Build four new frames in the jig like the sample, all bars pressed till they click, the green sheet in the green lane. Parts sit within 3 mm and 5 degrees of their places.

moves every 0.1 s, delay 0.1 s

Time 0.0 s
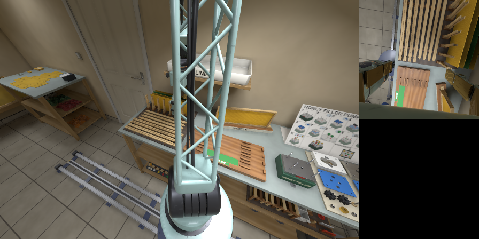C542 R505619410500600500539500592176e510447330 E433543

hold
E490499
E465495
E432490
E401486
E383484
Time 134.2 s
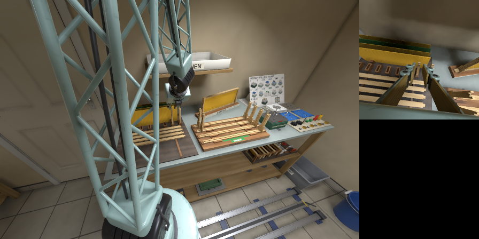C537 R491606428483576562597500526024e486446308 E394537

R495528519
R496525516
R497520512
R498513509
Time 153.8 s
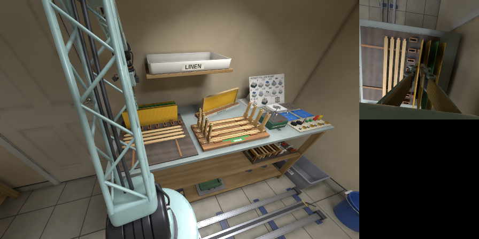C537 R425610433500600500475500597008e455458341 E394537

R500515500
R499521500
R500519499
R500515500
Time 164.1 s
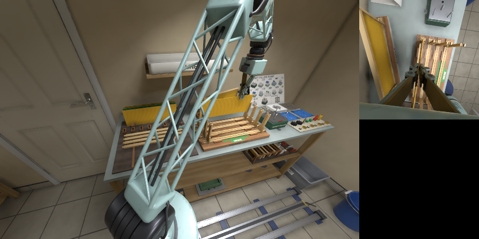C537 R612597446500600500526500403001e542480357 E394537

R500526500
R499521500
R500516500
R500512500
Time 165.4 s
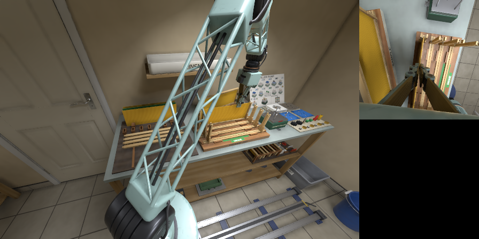C537 R612612446500600500526500403001e544483360 E394537

hold
hold
hold
hold
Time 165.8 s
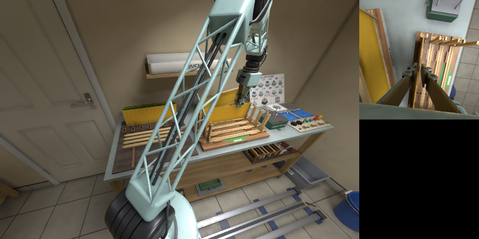C537 R612613446500600500526500403014e544483360 E394537

hold
R500489500
R499479499
R496475496
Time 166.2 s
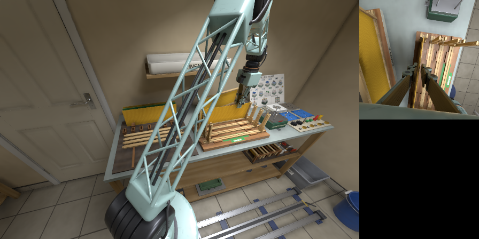C537 R612612446500600500526500403014e544483360 E394537

R492482492500500500495
R481488482
R469491473
R459494468
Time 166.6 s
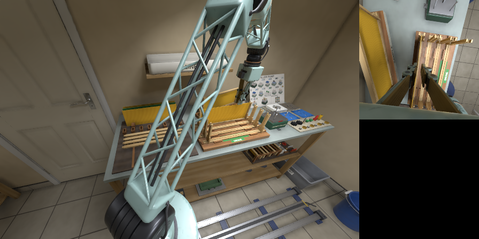C537 R608604442500600501526501403012e540477355 E394537

R454497468
R451499470
R449499474
R446499479
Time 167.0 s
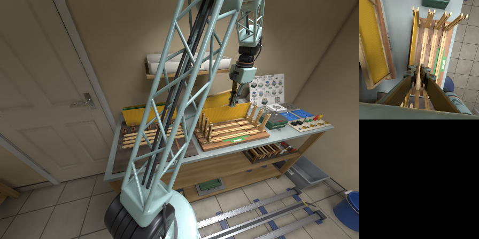C537 R590602429501600502526501403008e527465343 E394537

R445499483
R445499486
R444499487
R443499488
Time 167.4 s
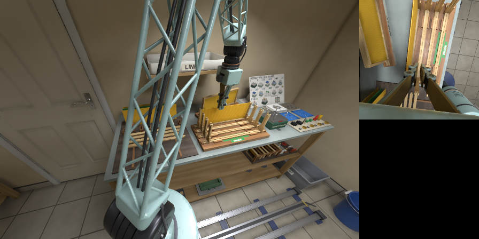C537 R568602421502600501525501403008e513457334 E394537

R443500488
R444500488
R444500487
R444500486
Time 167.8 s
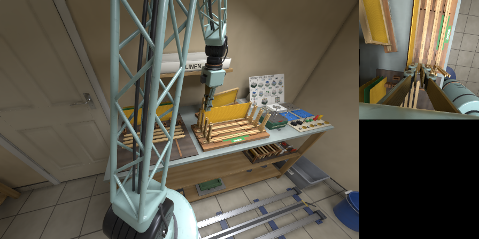C537 R545602416502600501525501403008e501452326 E394537

R444501485
R445500485
R445501485
R444501485
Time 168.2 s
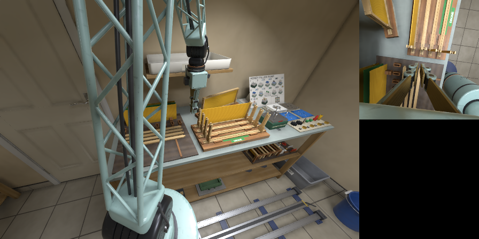C537 R525602411502600501526500403008e491448318 E394537

R444502485
R444501485
R445501485
R444502486
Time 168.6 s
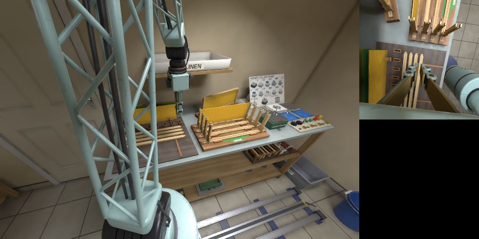C537 R499603403502600501525500403008e482446310 E394537

R443502488
R443502492
R442502494
R442504499
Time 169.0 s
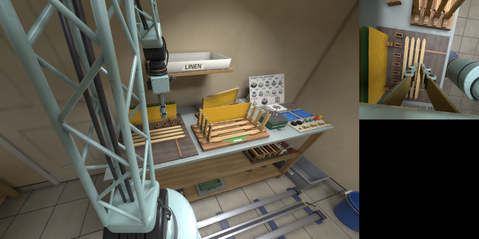C537 R476603398503600501525500403008e476445305 E394537

R442504505
R445504515
R449504524
R456504535
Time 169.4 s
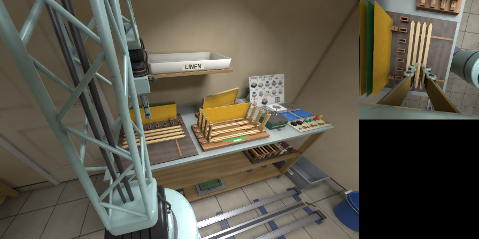C537 R453605399503600501525500403008e470446309 E394537

R462504545
R470504551
R477504554
R483504553
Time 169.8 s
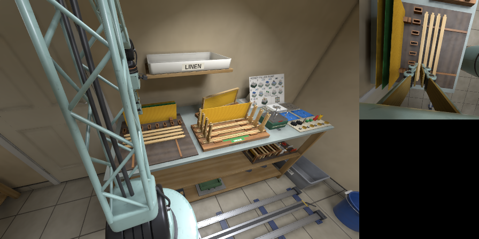C537 R437606415502600499526499403008e462451325 E394537

R487504550
R491505540
R494505533502500501500
R496505522
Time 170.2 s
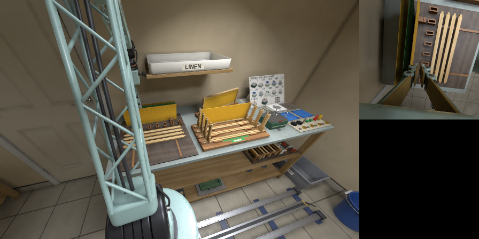C537 R431608434501600498526498403008e458457341 E394537

R498505515
R499504507
hold
hold
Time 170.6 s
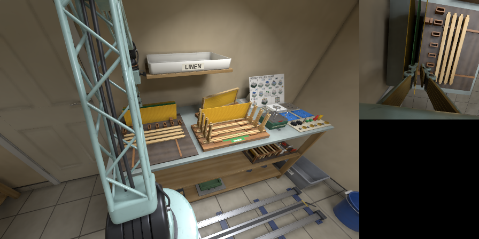C537 R430610441500600499526499403008e457460347 E394537

R500499500
hold
hold
R500508500
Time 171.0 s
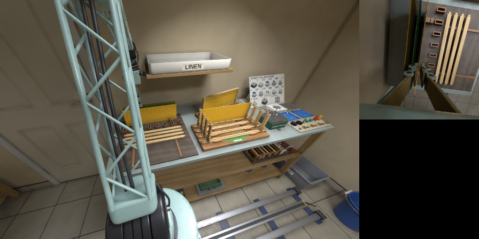C537 R430609441500600500526500403008e457460347 E394537

R499516500
R499521500
R499519500
R500514500
